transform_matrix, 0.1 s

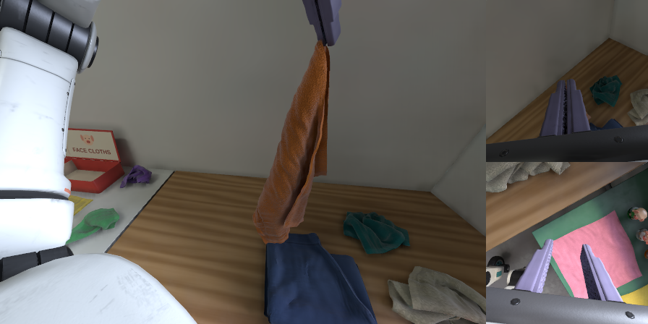R 433 -421 992, 8 3 -100, -12 -99 -4, 43. L 486 149 1422, 80 -12 -59, -15 -99 -1, 2. Base. Head 38 32. Camera 141 55 1386, 67 52 -53, 61 -79 0
right matrix: 0.990 -0.116 0.083 0.433 -0.118 -0.993 0.026 -0.421 0.079 -0.035 -0.996 0.992; gripper: 0.043
left matrix: 0.581 -0.147 0.801 0.486 -0.091 -0.989 -0.115 0.149 0.809 -0.006 -0.588 1.422; gripper: 0.002
base: 0.000 0.000 0.000
head: 0.661 0.561

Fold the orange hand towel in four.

right matrix: 0.990 -0.116 0.082 0.433 -0.118 -0.993 0.027 -0.421 0.079 -0.036 -0.996 0.992
left matrix: 0.568 -0.172 0.805 0.490 -0.104 -0.985 -0.137 0.120 0.816 -0.006 -0.578 1.423; gripper: 0.000
